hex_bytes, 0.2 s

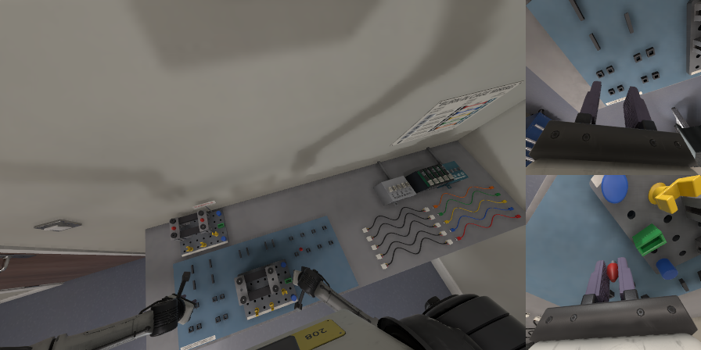R 178 936 -80, 0 100 0, -98 0 21, 16. L -292 826 -157, 0 100 0, 94 0 -33, 36. Base. Camera 1011, 0 90 43, 100 0 0

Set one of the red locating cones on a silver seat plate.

84794F66E7FF80069BFFF8008008008008008009E4800800800
